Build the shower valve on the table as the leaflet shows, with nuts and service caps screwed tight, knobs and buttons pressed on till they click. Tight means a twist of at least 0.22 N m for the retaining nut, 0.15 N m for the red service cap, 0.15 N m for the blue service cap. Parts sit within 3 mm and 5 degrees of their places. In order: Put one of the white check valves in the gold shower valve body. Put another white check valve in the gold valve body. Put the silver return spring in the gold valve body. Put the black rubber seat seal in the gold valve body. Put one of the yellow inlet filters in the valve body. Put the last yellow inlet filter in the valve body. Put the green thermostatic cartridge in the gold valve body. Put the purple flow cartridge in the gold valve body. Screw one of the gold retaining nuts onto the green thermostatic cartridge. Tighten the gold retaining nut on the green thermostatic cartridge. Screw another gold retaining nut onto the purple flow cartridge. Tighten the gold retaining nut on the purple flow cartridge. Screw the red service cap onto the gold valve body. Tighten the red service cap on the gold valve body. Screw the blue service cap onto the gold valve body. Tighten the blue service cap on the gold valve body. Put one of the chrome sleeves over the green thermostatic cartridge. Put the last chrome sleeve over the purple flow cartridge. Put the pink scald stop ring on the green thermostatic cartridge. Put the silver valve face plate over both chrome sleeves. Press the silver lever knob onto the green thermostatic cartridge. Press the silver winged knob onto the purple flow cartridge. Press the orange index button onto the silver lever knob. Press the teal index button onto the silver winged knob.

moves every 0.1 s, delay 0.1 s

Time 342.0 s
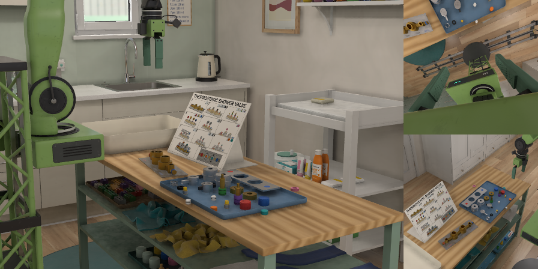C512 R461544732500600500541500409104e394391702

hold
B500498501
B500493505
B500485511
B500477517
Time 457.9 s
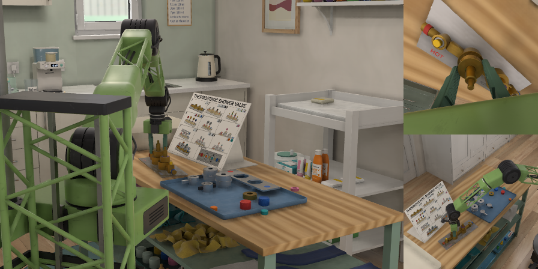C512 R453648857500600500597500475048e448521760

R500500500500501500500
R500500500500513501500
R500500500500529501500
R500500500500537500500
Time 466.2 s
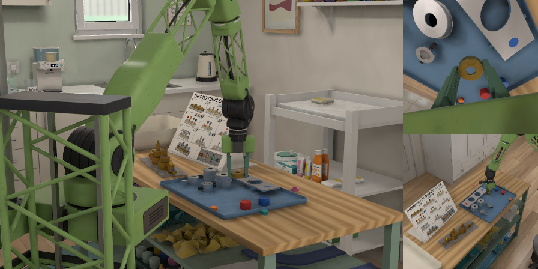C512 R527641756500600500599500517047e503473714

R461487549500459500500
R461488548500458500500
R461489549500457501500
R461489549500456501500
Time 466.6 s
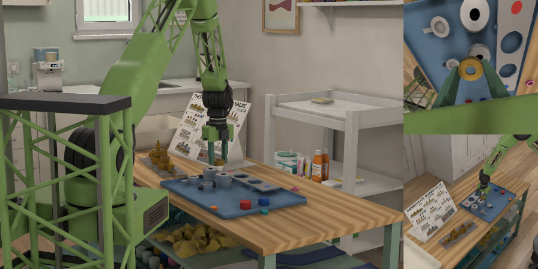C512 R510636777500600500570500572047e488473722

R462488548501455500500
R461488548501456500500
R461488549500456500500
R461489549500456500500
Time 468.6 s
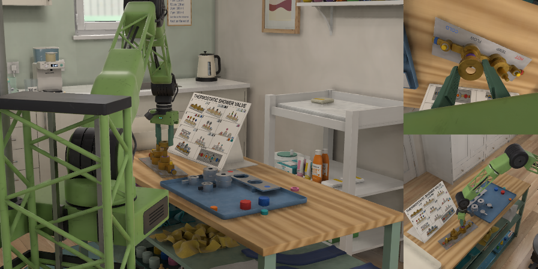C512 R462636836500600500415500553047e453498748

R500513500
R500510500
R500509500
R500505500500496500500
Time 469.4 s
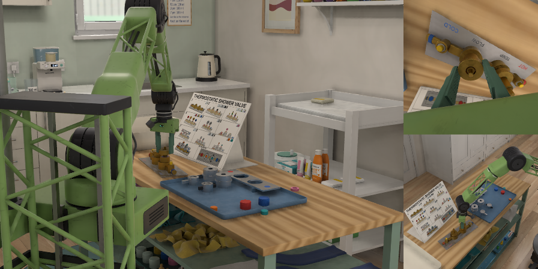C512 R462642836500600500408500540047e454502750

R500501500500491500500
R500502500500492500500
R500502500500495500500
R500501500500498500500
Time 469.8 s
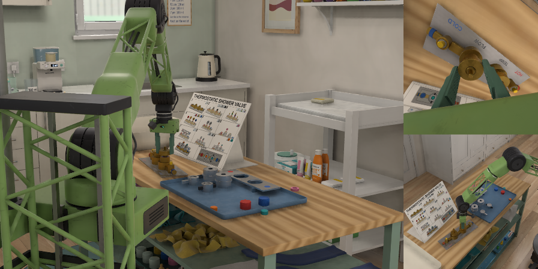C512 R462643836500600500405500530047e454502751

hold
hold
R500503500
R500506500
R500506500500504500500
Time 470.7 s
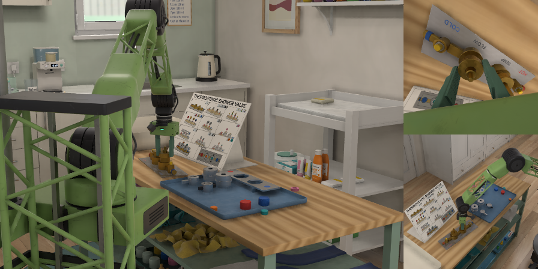C512 R462646836500600500409500540047e454504752

R500502500500510500500
R500503500500508500500
R499504500500508500500
R499503499500519500500
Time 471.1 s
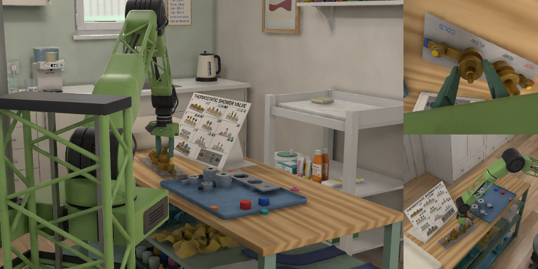C512 R462647836500600500415500552047e454505752

R500501499500533500500
R500501499500540500500
R500501499500542500500
R500501499500542501500
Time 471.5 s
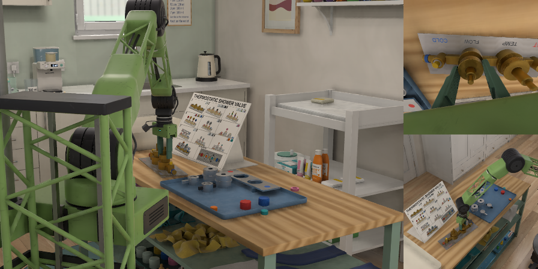C512 R462647836501600500449500586047e454505752

R500501499500542501500
R500501499500542500500
R500501499500542500500
R500501499500542500500
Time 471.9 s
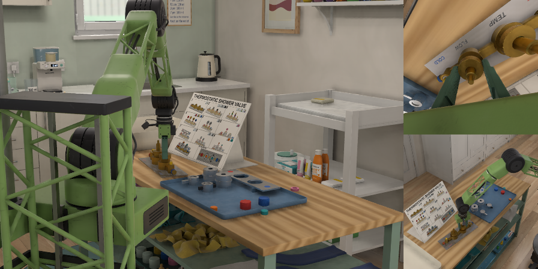C512 R462647836500600500509500600047e454505752

R500501499500542500500
R500501499500542500500
R500501499500542500500
R500501499500542500500
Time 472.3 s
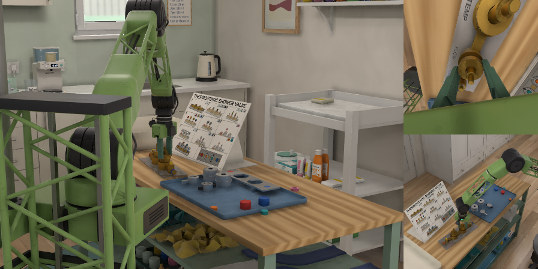C512 R462647836500600500566500575047e454505752

R500501499500542500500
R500501499500542500500
R500501499500542500500
R500501499500542500500
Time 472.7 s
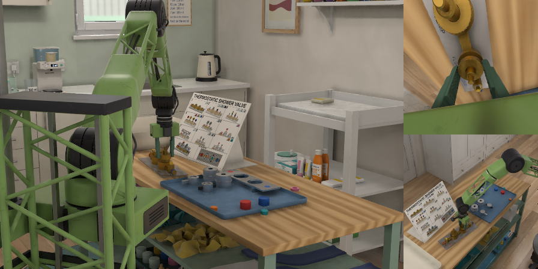C512 R462647836500600500598500522047e454505752

R500501499500542500500
R500501499500542500500
R500501499500542500500
R500501499500542500500
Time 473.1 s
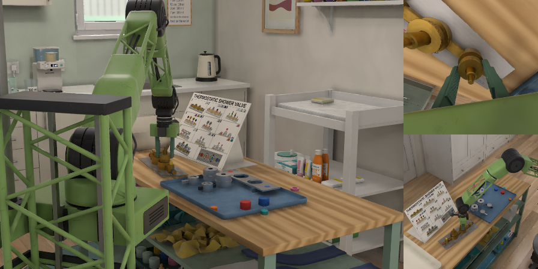C512 R462647836500600500592500461047e454505752

R499501499500542500500
R499501499500542500500
R499501499500542500500
R499501499500542500500
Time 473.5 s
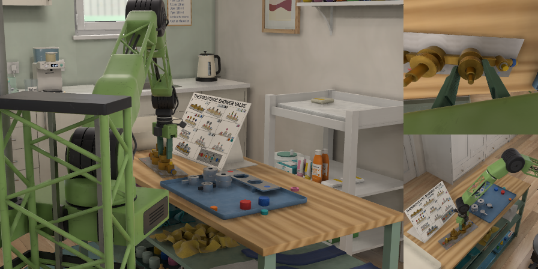C512 R462647836500600500551500414047e454505752

R499501499500542500500
R499501499500542501500
R499501499500542501500
R499501499500542500500
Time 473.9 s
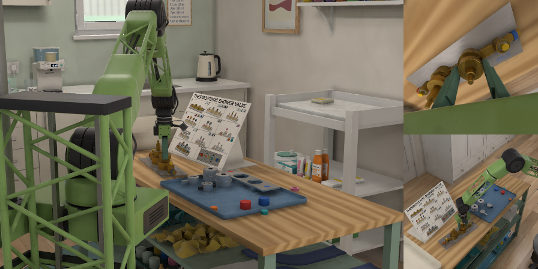C512 R462647836500600500491500400047e454505752

R499501499500542500500
R499501499500542500500
R499501499500542500500
R499501499500542500500
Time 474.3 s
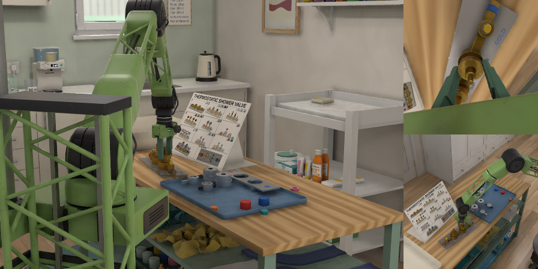C512 R462647836500600500435500424047e454505752

R499501499500542500500
R499501499500542500500
R499501499500539500500
R499501499500524500500
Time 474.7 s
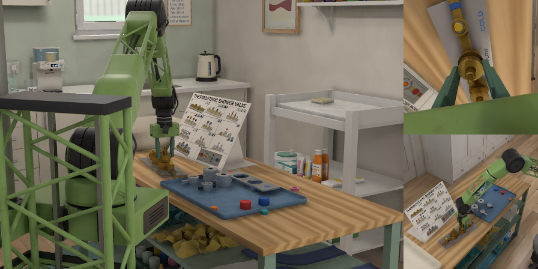C512 R462647836500600500403500477047e454505752

R499501499500509500500
hold
hold
R499501499500500500510
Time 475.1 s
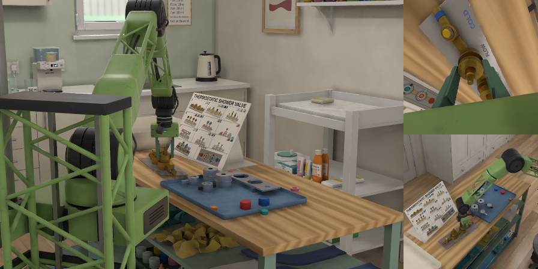C512 R462647836500600500400500491047e454505752

R499501499500500500507
hold
R500500500
R501500500500497500500
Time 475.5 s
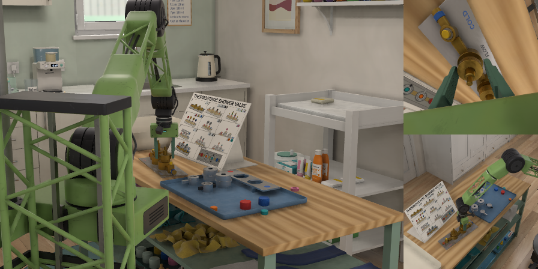C512 R461648836500600500400500491054e454505752

R500500500500483500500
R500500500500468500500
R500500500500461500500
R500500500500460500500
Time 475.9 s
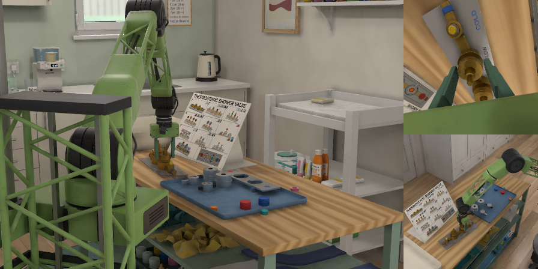C512 R462648836500600500408500460054e454505752

R500500500500459500500
R500500500500459500500
R500500500500460500500
R500500500500460500500
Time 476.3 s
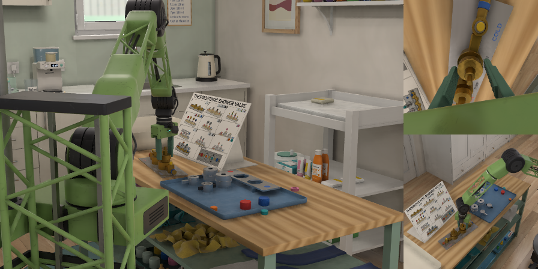C512 R462648836500600500448500415054e454505752

R500500500500460500500
R500500500500460500500
R500500500500460500500
R500500500500460500500
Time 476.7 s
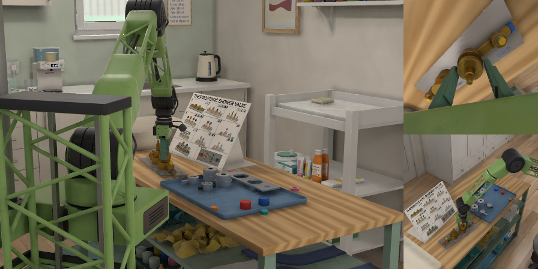C512 R462648836500600500506500400054e454505752

R500500500500460500500
R500500500500459500500
R500500500500459500500
R500500500500460500500
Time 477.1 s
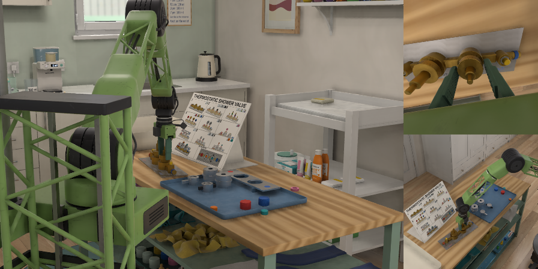C512 R462647836500600500562500422054e454505752

R500500500500460500500
R500500500500460500500
R500500500500460499500
R500500500500460499500
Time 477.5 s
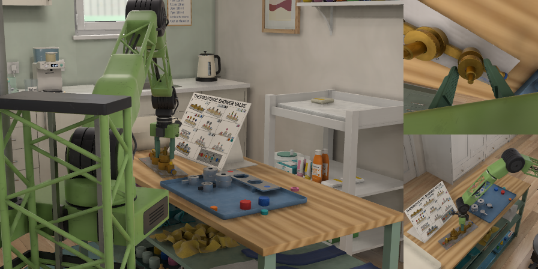C512 R462647836500600500596500471054e454505752

R500500500500460500500
R500500500500460500500
R500500500500459500500
R500500500500459500500
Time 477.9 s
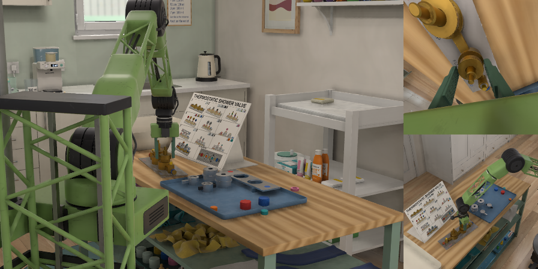C512 R462647836500600501595500531054e454505752

R501500500500460500500
R500500500500460500500
R500500500500460499500
R500500500500460499500
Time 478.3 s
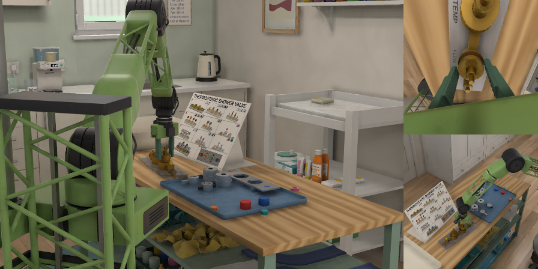C512 R462647836500600500560500580054e454505752

R500500500500460500500
R500500500500460500500
R500500500500460500500
R499500500500459500500
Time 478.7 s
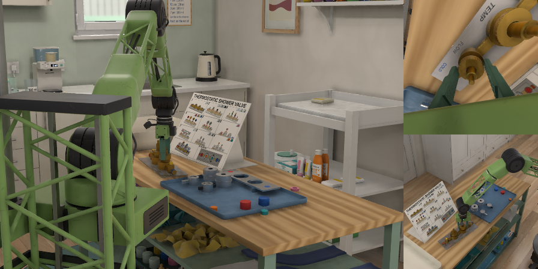C512 R462648836500600500504500600054e454505752

R500500500500459500500
R500500500500460500500
R500500500500460500500
R500500500500460499500
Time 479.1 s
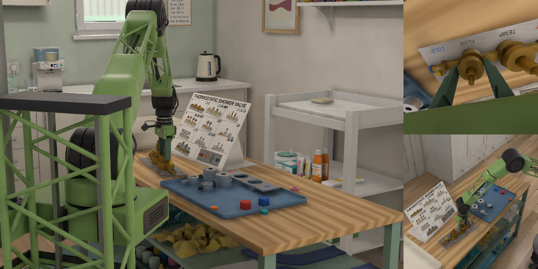C512 R462647836500600500446500584054e454505752

R500500500500460499500
R500500500500460500500
R500500500500462500500
R500500500500476500500
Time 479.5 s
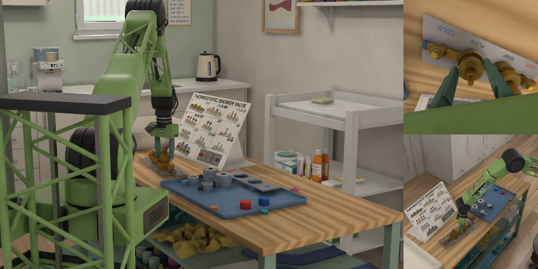C512 R462647836500600500408500539054e454505752

hold
hold
R500500500500500500483
hold
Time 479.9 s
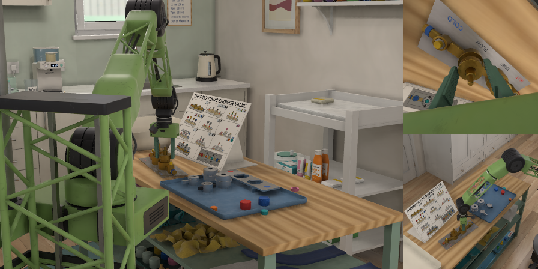C512 R462647836500600500403500525054e454505752

hold
hold
hold
hold
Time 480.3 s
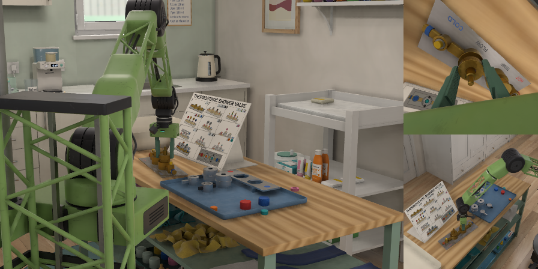C512 R462647836500600500403500525047e454505752

R500500500500503500500
R500500500500518500500
R500500500500533500500
R500500500500540500500
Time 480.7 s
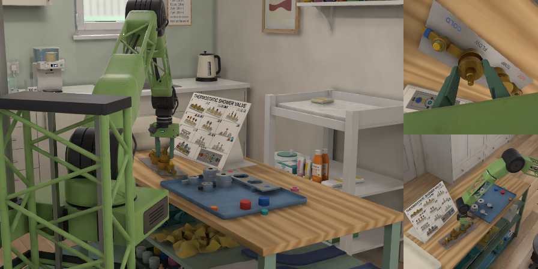C512 R462647836500600500409500542047e454505752

R500500500500542500500
R500500500500542500500
R500500500500541500500
R500500500500541500500
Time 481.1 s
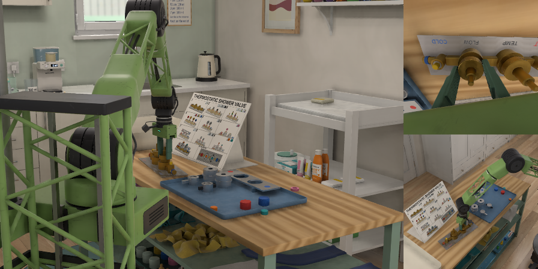C512 R462648836500600500451500587047e454505752

R500500500500541500500
R500500499500541500500
R501500499500542500500
R501500499500542500500
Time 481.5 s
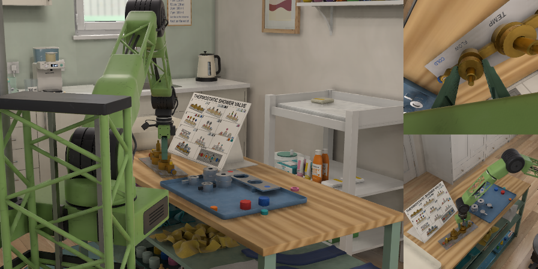C512 R461648836500600500511500599047e454505752

R500500499500541500500
R500500499500541500500
R500500499500542500500
R501500499500542500500
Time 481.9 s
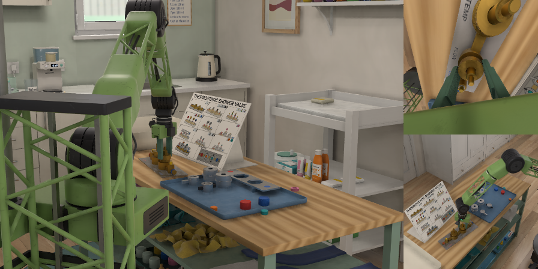C512 R462648837500600500567500574047e454506752

R500500498500541500500
R500500498500541500500
R500500498500542500500
R500500498500542500500
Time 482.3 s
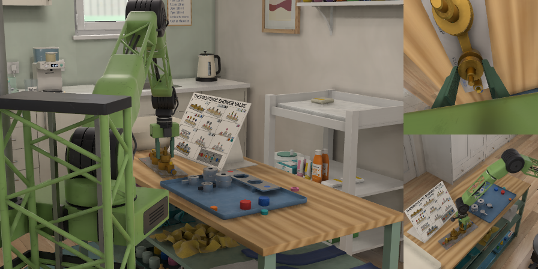C512 R462648837500600500598500521047e454505752

R500500498500541500500
R500500498500541500500
R500500498499542500500
R499500498499542500500
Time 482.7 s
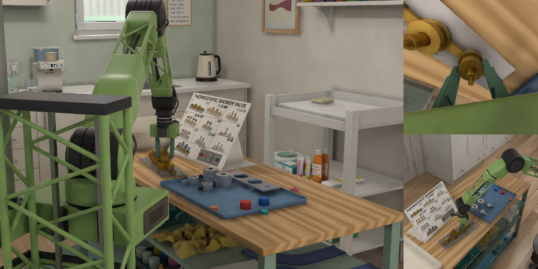C512 R462648837500600501592500460047e454505752

R499500498499541500500
R499500498500541500500
R499500498500541500500
R499500498500541501500
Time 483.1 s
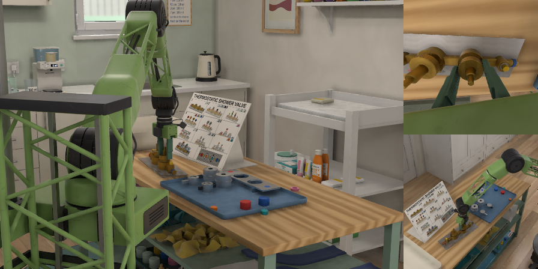C512 R462648837501600501551500414047e454505752

R499500499500542501500
R499500499500542501500
R499500499500541501500
R499500499500541501500
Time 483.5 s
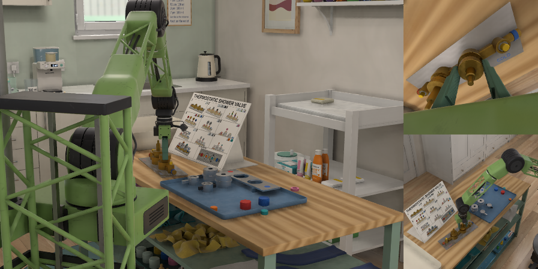C512 R462648836500600500490500400047e454505752

R499500499500541500500
R499500499500541500500
R499500500500542500500
R499500500500542500500
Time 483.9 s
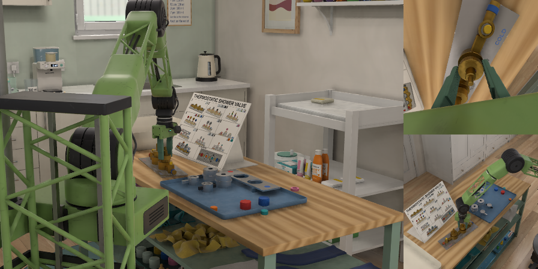C512 R462648836500600500434500425047e454505752

R499500500500541500500
R499500500500541500500
R499500500501539500500
R499500500501524500500
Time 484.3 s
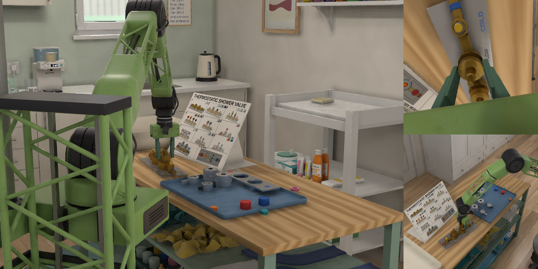C512 R462648836500600500403500477047e454505752

R499500500500508500500
hold
R500500500500500500500
R500500500500500500510
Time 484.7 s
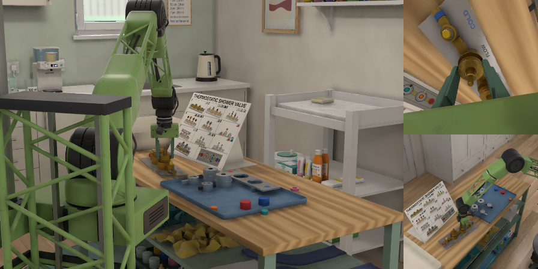C512 R462648836500600500400500491047e454505752

R499500500500500500507
hold
R500500500
R501500500500497500500
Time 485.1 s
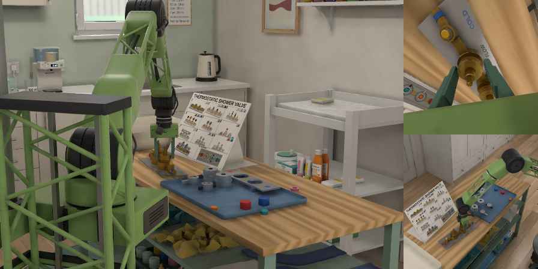C512 R461648836500600500400500491054e454505752

R500500500500483500500
R500500500500468500500
R500500500500461500500
R500500500500459500500
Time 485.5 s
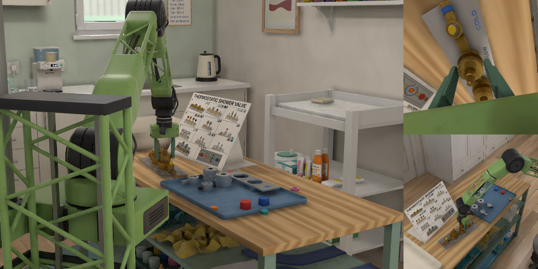C512 R462648836500600500408500460054e454505752

R500500500500459500500
R500500500500460500500
R500500500500460500500
R500500500500460500500
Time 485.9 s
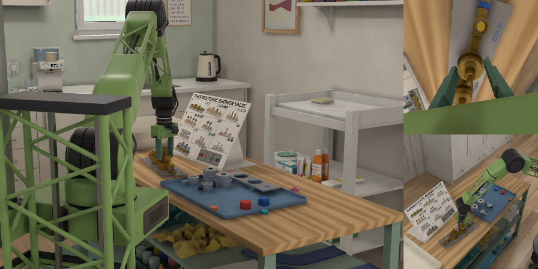C512 R462648836500600500448500415054e454505752

R500500500500460500500
R500500500500460500500
R500500500500460500500
R500500500500459500500
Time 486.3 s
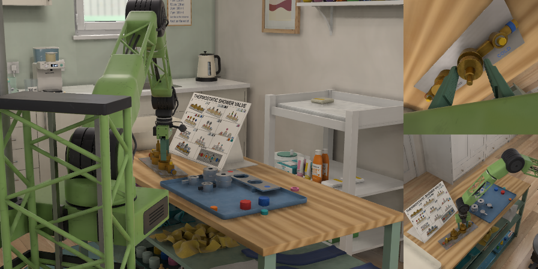C512 R462648836500600500506500400054e454505752

R500500500500459500500
R500500500500460500500
R500500500500460500500
R500500500500460500500
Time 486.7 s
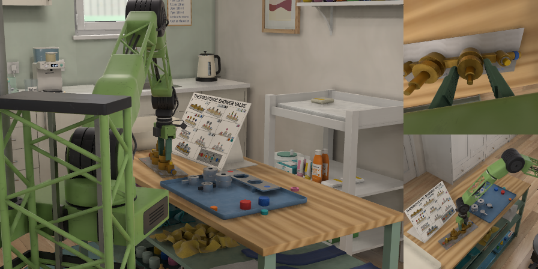C512 R462648836500600500562500422054e454505752

R500500500500460500500
R500500500500460499500
R500500500500460499500
R500500500500460500500
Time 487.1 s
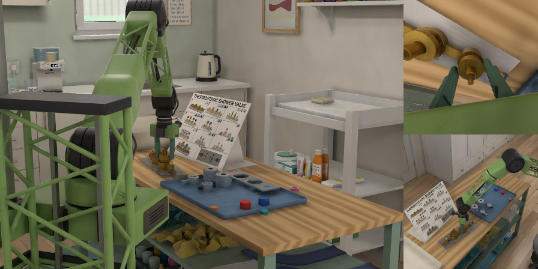C512 R462648836500600500596500471054e454505752

R500500500500459500500
R500500500500459500500
R500500500500460500500
R501500500500460500500
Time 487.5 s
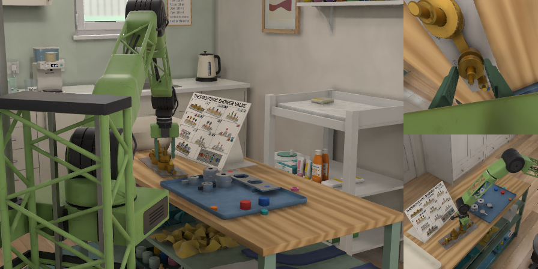C512 R462648836500600500595500531054e454505752

R500500500500460500500
R500500500500460500500
R500500500500460499500
R500500500500460499500
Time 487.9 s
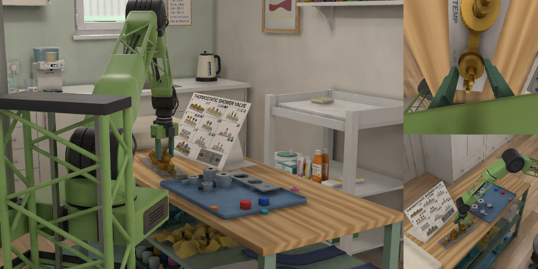C512 R462648836500600500560500580054e454505752

R499500500500460500500
R500500500500459500500
R500500500500459500500
R500500500500460500500
